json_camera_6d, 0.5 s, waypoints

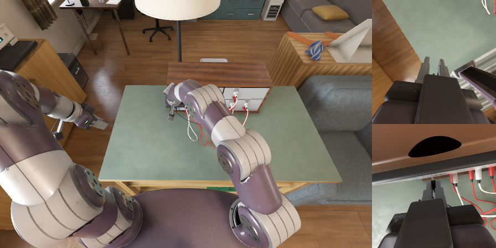R -53 -94 916, 0 17 99, 100 0 0, 10. L -340 -3 669, 25 28 93, 76 54 -36, 24. Base. Head 0 55. Camera 790, 0 -56 -83
{"right": {"position": [-0.053, -0.094, 0.916], "rotation": [0.000, -0.986, 0.167, 1.000, -0.001, -0.002], "gripper": 0.010}, "left": {"position": [-0.340, -0.003, 0.669], "rotation": [0.603, -0.794, 0.077, 0.759, 0.541, -0.362], "gripper": 0.024}, "base": [0.000, 0.000, 0.000], "head": [-0.001, 0.961]}

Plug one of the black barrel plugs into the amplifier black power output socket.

{"right": {"position": [-0.052, -0.099, 0.919], "rotation": [0.002, -0.987, 0.164, 1.000, 0.002, -0.002], "gripper": 0.000}, "left": {"position": [-0.339, -0.003, 0.669], "rotation": [0.603, -0.794, 0.077, 0.759, 0.542, -0.362], "gripper": 0.024}, "base": [0.000, 0.000, 0.000], "head": [0.000, 0.961]}
